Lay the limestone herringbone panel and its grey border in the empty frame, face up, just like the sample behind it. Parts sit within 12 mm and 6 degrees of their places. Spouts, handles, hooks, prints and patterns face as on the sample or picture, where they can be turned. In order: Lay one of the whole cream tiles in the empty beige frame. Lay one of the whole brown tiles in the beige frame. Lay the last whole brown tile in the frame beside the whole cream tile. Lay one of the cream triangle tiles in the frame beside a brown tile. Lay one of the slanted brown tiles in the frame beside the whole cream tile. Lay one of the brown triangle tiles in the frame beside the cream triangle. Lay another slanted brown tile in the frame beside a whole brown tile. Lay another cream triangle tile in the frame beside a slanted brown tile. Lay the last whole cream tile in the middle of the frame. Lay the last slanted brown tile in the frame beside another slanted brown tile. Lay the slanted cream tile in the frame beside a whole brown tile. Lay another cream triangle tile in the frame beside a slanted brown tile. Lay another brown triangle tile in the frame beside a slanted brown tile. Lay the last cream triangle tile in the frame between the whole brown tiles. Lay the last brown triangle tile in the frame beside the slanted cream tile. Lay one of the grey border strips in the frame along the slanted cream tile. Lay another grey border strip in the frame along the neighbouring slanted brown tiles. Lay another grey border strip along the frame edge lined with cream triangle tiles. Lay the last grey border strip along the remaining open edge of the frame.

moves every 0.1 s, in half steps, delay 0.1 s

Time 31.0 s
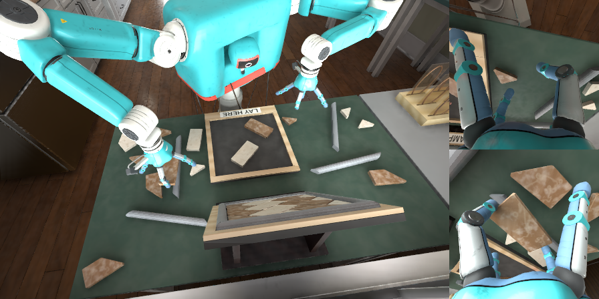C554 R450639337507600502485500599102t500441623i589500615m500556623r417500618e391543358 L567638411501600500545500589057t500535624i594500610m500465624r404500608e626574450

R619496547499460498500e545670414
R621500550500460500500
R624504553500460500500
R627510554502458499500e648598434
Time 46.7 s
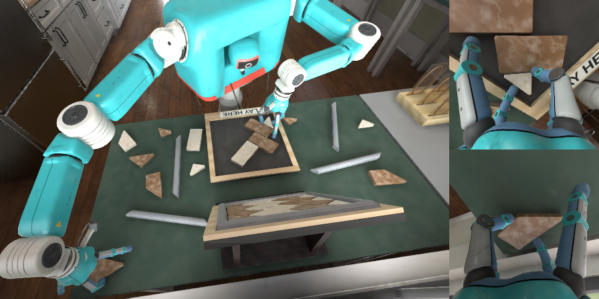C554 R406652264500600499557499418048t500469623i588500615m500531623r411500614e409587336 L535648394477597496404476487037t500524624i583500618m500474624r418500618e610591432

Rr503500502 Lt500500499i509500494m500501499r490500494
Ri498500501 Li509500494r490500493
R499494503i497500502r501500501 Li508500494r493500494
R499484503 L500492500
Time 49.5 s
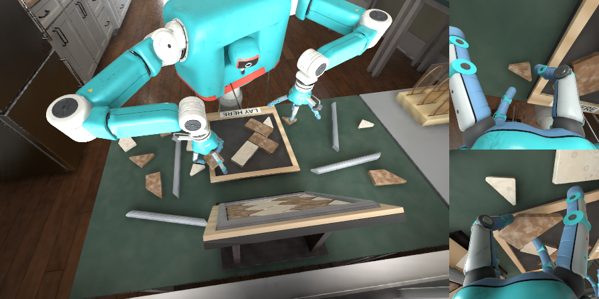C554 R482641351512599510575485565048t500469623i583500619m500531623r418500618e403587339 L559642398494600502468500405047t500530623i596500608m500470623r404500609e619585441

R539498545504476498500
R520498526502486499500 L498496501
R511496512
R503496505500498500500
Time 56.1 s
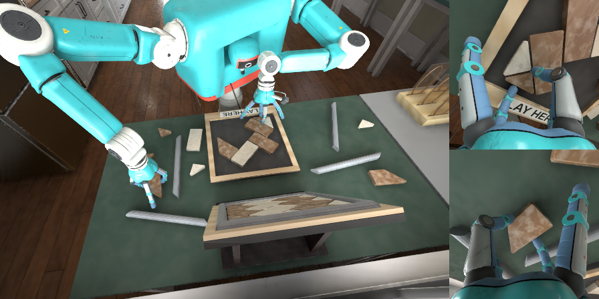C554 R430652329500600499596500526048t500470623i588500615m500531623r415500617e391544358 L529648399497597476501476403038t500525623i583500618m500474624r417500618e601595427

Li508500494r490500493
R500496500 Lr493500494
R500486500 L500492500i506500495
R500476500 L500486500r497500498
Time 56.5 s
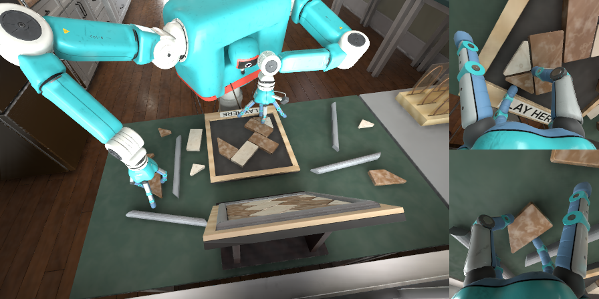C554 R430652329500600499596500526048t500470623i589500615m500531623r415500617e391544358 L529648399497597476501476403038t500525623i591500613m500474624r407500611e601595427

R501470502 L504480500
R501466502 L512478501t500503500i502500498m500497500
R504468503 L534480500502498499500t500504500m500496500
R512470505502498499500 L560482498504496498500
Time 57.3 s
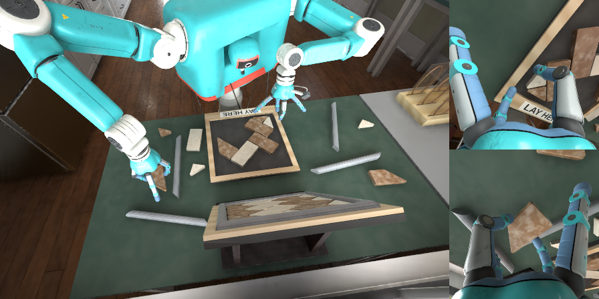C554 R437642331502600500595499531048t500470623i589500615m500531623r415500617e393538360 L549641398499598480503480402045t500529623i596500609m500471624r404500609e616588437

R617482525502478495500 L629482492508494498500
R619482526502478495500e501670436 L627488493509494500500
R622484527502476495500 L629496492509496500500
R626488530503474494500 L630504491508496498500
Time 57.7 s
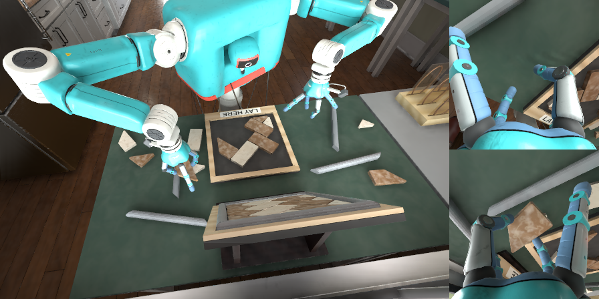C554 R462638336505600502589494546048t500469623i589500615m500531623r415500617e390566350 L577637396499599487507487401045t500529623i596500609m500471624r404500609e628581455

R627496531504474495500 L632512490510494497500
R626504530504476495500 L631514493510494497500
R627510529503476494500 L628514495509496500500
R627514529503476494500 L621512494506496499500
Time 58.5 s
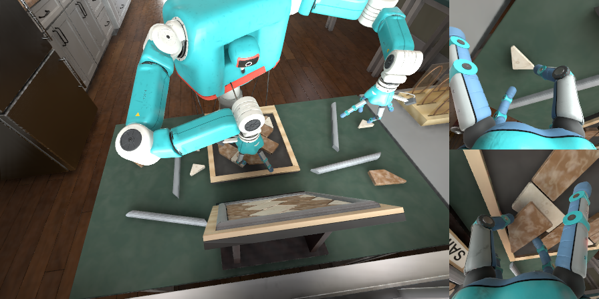C554 R517642349509599511565485574048t500469623i589500615m500531623r415500617e441602331 L629642393500600499514499401045t500529623i596500609m500471624r404500609e633579466

R542498512501492497500 L505496502
R521496505501496497500 L500496500
hold
hold
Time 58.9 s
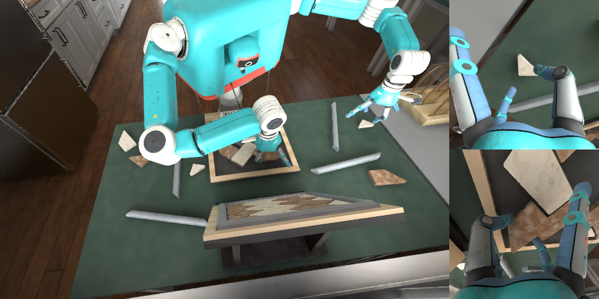C554 R528642352510599513559483579048t500469623i589500615m500531623r415500617e452603331 L632642393500600500514500401045t500529623i596500609m500471624r404500609e633579465

hold
hold
hold
R498500501 L499508503
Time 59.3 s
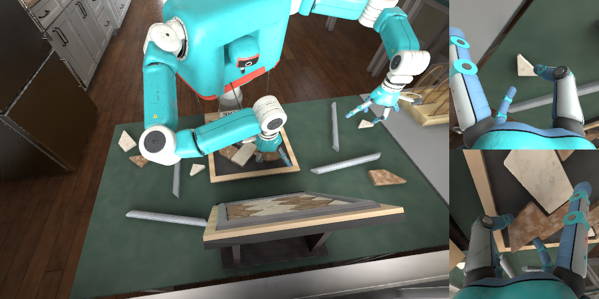C554 R528642352510599514559483579048t500469623i589500615m500531623r415500617e452604331 L631642393500600500514500401045t500529623i596500609m500471624r404500609e632579465

R496504502 L497520504502500499500
R496506502 L496530502
R498506501 L498534501
R498508501 L499528503
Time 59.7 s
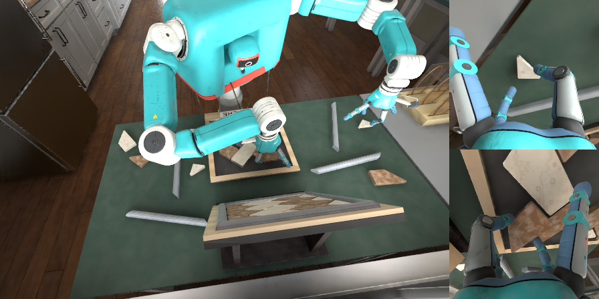C554 R527644352510599514559483579048t500469623i589500615m500531623r415500617e452604332 L631646393501600500514500401045t500529623i596500609m500471624r404500609e632581465

R499510503 L499520503t500495500m500506500
R499508503 Lt500487500m500514500
R499508503 L498500501t500487500
R499506503 Lt500496498i499500501m500507497r501500501
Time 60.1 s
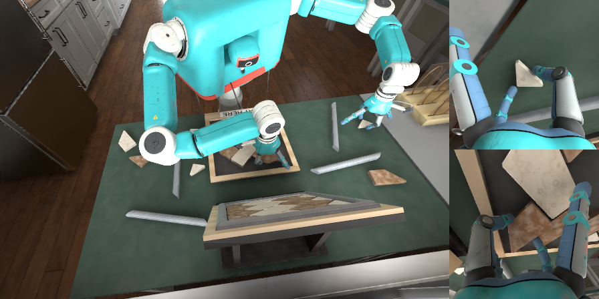C554 R527646352510599514559483579048t500469623i589500615m500531623r415500617e451605332 L631652394501600501514500401037t500525624i596500609m500475624r404500609e632583464

R499504503t500504499m500495499r497500498 Lt500496497i495500504m500509495r505500504
Rt500501500m500498500r499500499
R499498503t500499500m500501500r499500500 Lt500491498i495500504m500511497r505500504
Rt500498500m500502500 Li495500504m500510498r505500504
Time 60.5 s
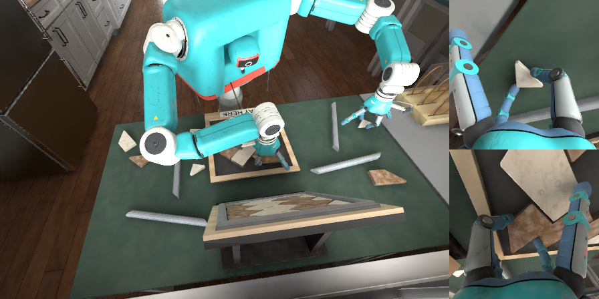C554 R527648352510599514559483579048t500469623i589500615m500531623r414500617e451606333 L631651393501600500514500401030t500522623i593500611m500479623r407500611e632583464

Rt500497500 Li495500504r505500504
Ri502500498m500502500r496500498 Lt500492497i494500504m500511496r506500504
Ri504500496r493500495
Ri504500497r492500494
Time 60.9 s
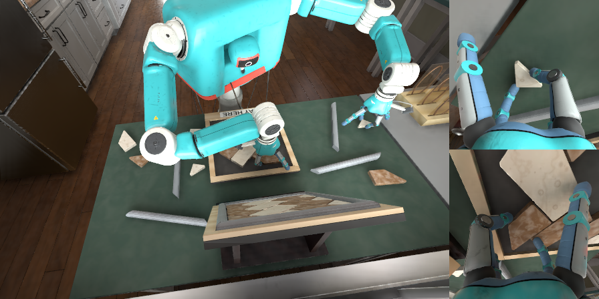C554 R527648352510599514559483579053t500467623i589500615m500533623r414500617e451606333 L631651393501600500514500401030t500521624i587500616m500478625r412500615e632583464

Ri507500494r493500494 Li497500501r503500502
Ri506500495r496500497
Ri505500495r497500497
R500492500i503500497r497500497 L500486500
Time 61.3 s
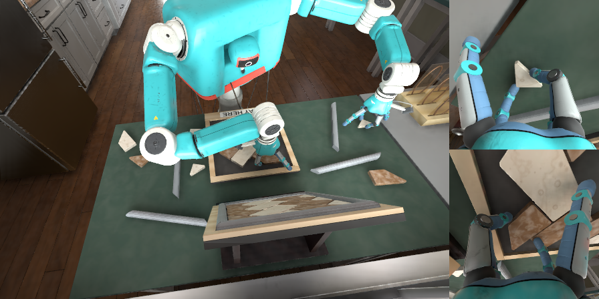C554 R527648352510599514559483579054t500466623i592500612m500534623r407500611e451606333 L631651393501600500514500401030t500521624i583500618m500478625r416500618e632583464

R503484505498502501500i503500497 L500476500
R517476532492506506500i502500498 L498468501
R534474561486510512500t500496500i502500498m500504500 L496468502500498500500
R544478572484512513500t500495500m500505500 L489468501503490501500
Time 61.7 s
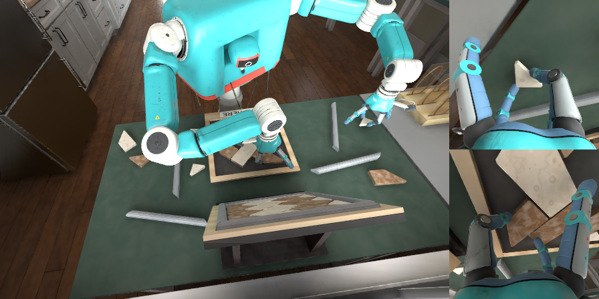C554 R528646353510599512560484578054t500466623i592500612m500534623r405500609e455605332 L631649393501600501514500401030t500521624i582500618m500478625r417500618e632582464

R540486569484512513500t500496500i502500498 L475470499505480502500
R522492543i502500498 L445472494510464502500
R506496515496502502500 L421474491513446504500
R498498501 L409482489515438508500
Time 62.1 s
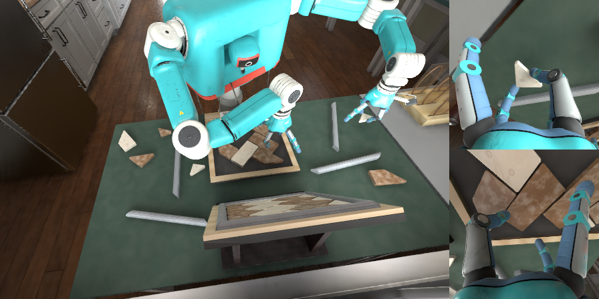C554 R536642368501600501567499574063t500462623i591500613m500538623r404500609e472604336 L625642393499600504529504404030t500521624i582500618m500478625r417500618e631579462

Ri504500497 L407494490516436510500
L410504492514434511500
L417506491513438511500
Ri503500497 L438504494509456509500
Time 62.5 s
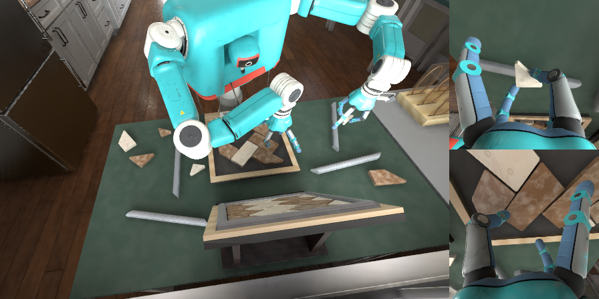C554 R536643368501600500567499574063t500462623i592500613m500538623r404500609e472604336 L605641390488598513569517430030t500521624i582500618m500478625r417500618e628581454

Ri503500497 L462500497503474505500
Ri503500497 L482498500502486504500
Ri502500498 L494498501501496502500
hold
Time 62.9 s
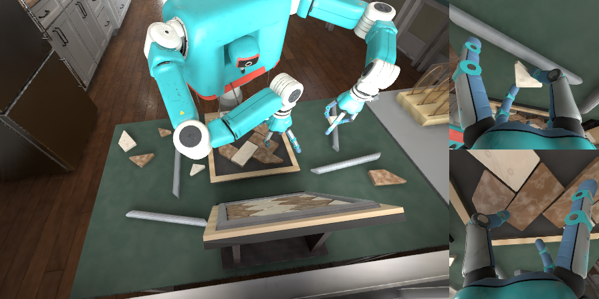C554 R536643368501600500567499574063t500462623i593500612m500538623r404500609e472604336 L596641389480597513583524449030t500521624i582500618m500478625r417500618e626583451

hold
Ri502500498
Ri504500496
hold
L499496503
hold
B500500495
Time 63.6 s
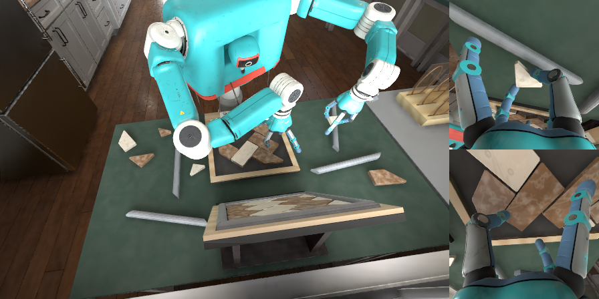C554 R536643368501600500567499574063t500462623i592500612m500538623r404500609e472604336 L595642389480597513582524448030t500521624i582500618m500478625r417500618e626583451

B499500486
B498500473
R496496502 L496496502 B497499462
B497498454
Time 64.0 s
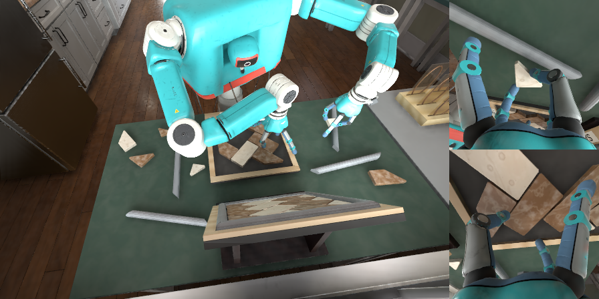C554 R533643367501600500570499571063t500462623i592500612m500538623r404500609e468604338 L593642386481597514580524445030t500521624i582500618m500478625r417500618e626583447

L499498498 B497496446
B496495439
R498498501 B495493432
B495491425
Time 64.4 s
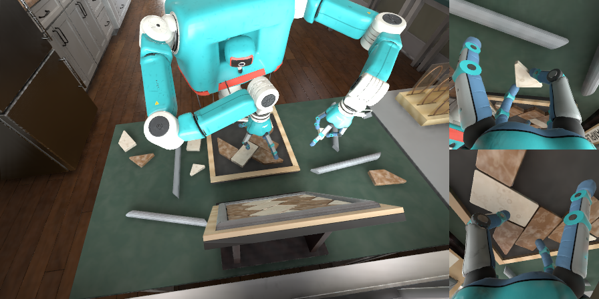C554 R518642364501600500581499558063t500462623i592500612m500538623r404500609e451604345 L580641373484597517570524432030t500521624i582500618m500478625r417500618e624583429

R499498498 L499498498 B495488421
B494486419
B493483420
B492480421
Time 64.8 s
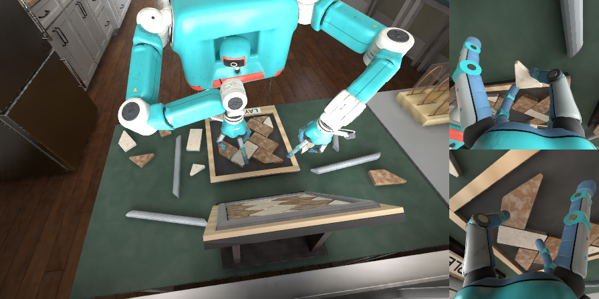C554 R498642363501600500593499538063t500462623i592500612m500538623r404500609e429604360 L561641357488597520552524418030t500521624i582500618m500478625r417500618e616583403

R498498501 L498498501 B492477422
B492474423
B493472426
B494469430
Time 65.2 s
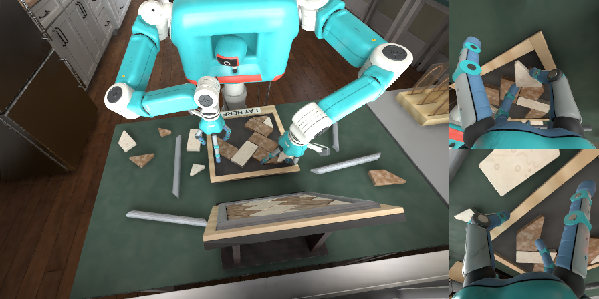C554 R480642367501600500598499518063t500462623i592500612m500538623r404500609e412604378 L540641348492597522534524409030t500521624i582500618m500478625r417500618e604583381

B496467436
B497465445
B499463453
B501461459
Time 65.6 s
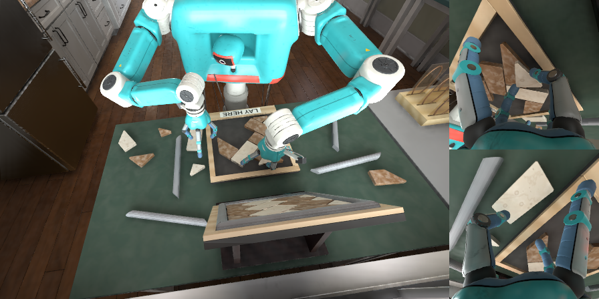C554 R469643372501600500600499504063t500462623i592500612m500538623r404500609e403604394 L526642345496597523521524405030t500521624i582500618m500478625r417500618e593583368

B503460472
L501498497
R504498500
hold
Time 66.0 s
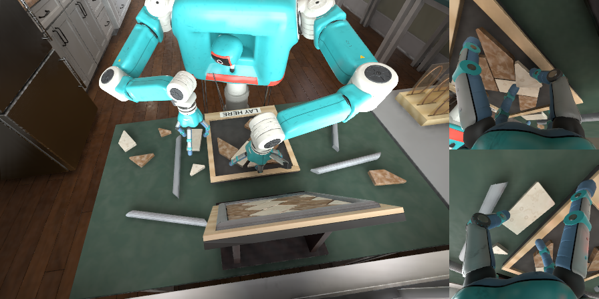C554 R463643374501600500600499496063t500462623i592500612m500538623r404500609e398604403 L518642343498597524514524404030t500521624i582500618m500478625r417500618e585583360

R501496502 L500496504
hold
hold
hold
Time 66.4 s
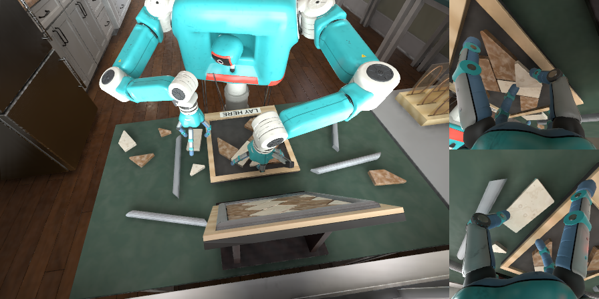C554 R464642374501600500600499497063t500462623i592500612m500538623r404500609e399604402 L519642343497597524515524404030t500521624i582500618m500478625r417500618e587583361

hold
hold
B500500500
hold
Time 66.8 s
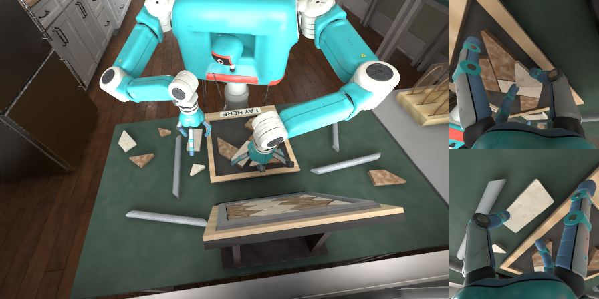C554 R465642374501600500600499498063t500462623i592500612m500538623r404500609e399604402 L520642343497597524515524404030t500521624i582500618m500478625r417500618e587583361

hold
R506496499500498500500 L508498498500498500500
L509500500
R500498504 L501494506
